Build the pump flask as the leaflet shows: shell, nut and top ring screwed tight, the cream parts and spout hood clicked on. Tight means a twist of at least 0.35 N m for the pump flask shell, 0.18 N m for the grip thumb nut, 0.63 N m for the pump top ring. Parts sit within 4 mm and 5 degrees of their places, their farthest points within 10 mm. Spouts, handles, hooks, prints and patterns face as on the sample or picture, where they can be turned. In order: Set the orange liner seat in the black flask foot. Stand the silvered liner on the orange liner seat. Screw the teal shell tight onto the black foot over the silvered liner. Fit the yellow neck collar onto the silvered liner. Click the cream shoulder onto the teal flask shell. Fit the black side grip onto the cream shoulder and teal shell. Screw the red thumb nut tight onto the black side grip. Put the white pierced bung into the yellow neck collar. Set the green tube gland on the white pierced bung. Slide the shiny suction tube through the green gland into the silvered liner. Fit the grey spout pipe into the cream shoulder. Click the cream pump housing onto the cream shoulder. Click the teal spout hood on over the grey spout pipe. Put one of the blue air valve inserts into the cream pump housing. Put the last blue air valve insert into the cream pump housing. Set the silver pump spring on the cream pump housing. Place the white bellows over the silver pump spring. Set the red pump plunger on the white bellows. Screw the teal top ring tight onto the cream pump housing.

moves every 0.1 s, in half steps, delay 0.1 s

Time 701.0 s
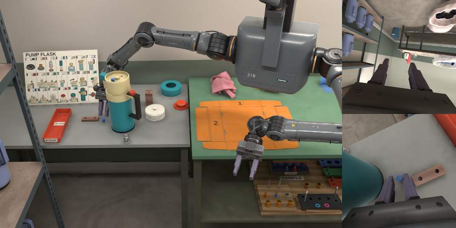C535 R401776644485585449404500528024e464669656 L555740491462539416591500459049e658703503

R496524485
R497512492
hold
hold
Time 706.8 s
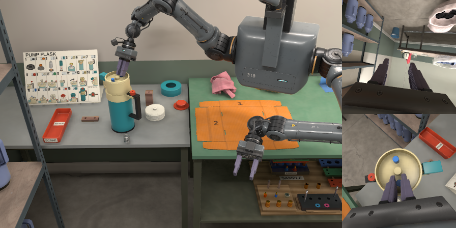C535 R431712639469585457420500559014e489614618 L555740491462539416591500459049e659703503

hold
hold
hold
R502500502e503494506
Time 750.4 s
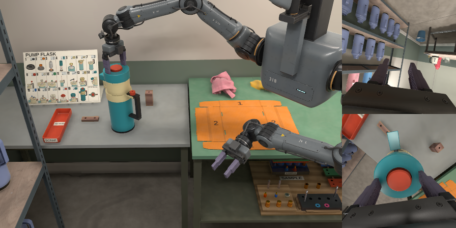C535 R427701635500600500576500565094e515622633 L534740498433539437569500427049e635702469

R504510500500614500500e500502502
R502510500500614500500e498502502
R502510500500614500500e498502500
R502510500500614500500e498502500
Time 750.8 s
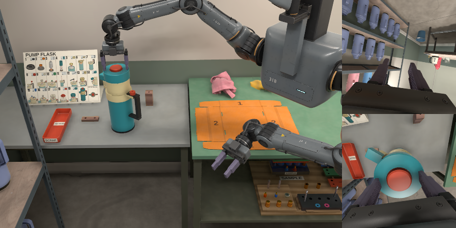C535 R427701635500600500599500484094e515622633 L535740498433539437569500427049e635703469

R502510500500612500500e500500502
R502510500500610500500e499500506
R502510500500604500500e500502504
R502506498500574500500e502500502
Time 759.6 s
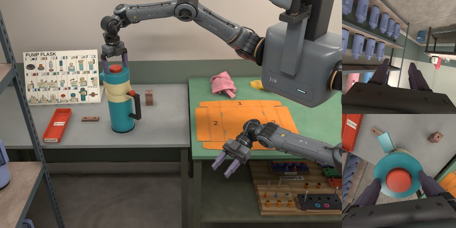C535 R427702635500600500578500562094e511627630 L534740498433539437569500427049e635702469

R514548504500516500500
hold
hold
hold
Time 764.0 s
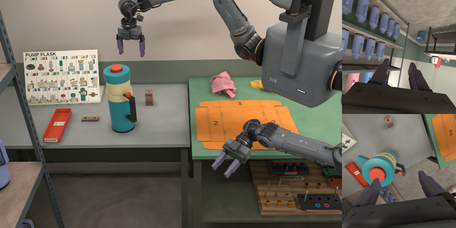C535 R448681631500600500595500468094e535604628 L535740498433539437569500427049e635703469

hold
hold
hold
hold
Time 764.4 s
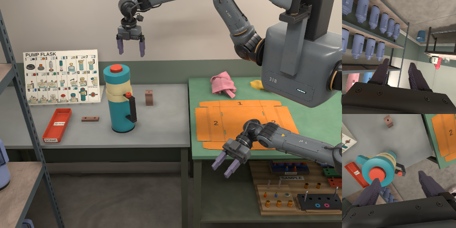C535 R448681631500600500595500468094e535604628 L535740498433539437569500427049e635703469

done
